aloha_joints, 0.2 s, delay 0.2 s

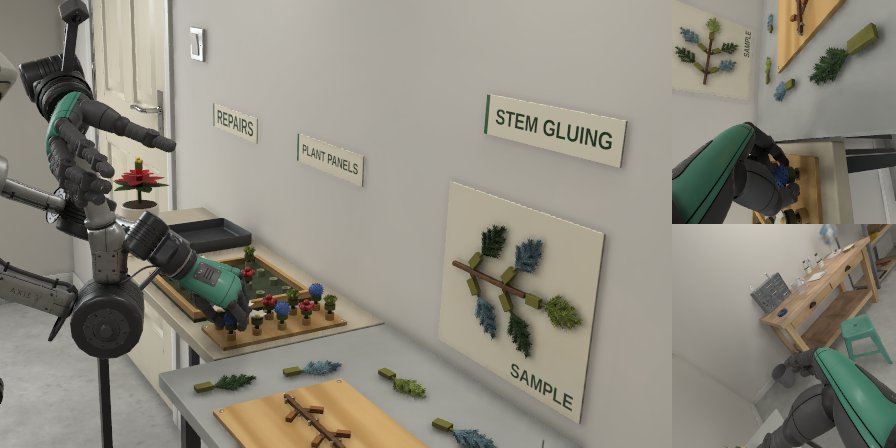R joints 71 6 5 135 -76 -113 67, 358 -451 1224, 73 -58 -35, -65 -75 -10, 96, tips 15 -12 123, 21 106 124, 4 106 125, -13 107 122, -28 104 102. L joints 75 14 -76 101 18 -88 27, 547 -45 839, 34 42 -84, -78 63 0, 12, tips 16 -28 124, 15 -67 125, 6 -43 75, -10 -40 66, -21 -39 60. Torso joints 178. Base. Camera 271 -1342 1414, 32 90 -28, 94 -33 3
[1.301, 0.248, -1.326, 1.765, 0.315, -1.545, 0.467, 0.13, 0.016, -0.028, 0.124, 0.015, -0.067, 0.125, 0.006, -0.043, 0.075, -0.010, -0.040, 0.066, -0.021, -0.039, 0.060, 1.237, 0.110, 0.088, 2.363, -1.319, -1.976, 1.169, 1.00, 0.015, -0.012, 0.123, 0.021, 0.106, 0.124, 0.004, 0.106, 0.125, -0.013, 0.107, 0.122, -0.028, 0.104, 0.102, 0.178, 0.000, 0.000, 0.000]

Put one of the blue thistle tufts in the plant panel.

[1.301, 0.248, -1.326, 1.765, 0.315, -1.545, 0.467, 0.08, 0.015, -0.029, 0.124, 0.015, -0.063, 0.126, 0.006, -0.043, 0.074, -0.010, -0.039, 0.066, -0.021, -0.039, 0.059, 1.237, 0.110, 0.088, 2.363, -1.319, -1.976, 1.169, 1.00, 0.015, -0.012, 0.123, 0.021, 0.106, 0.124, 0.004, 0.106, 0.125, -0.013, 0.107, 0.122, -0.028, 0.104, 0.102, 0.178, 0.000, 0.000, 0.000]
